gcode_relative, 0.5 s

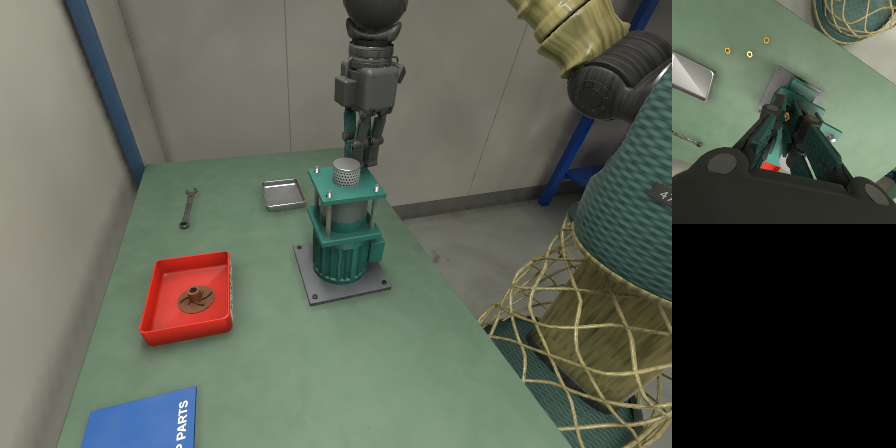R 598 -290 986, 0 0 -100, -5 100 0, 8. Camera 869 150 1234, -37 -70 -61, -90 43 5

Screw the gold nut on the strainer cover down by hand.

G91 G1 X-0.5 Y-0.2 Z-0.2 A0.0 B-0.2 C-59.6 S0.1
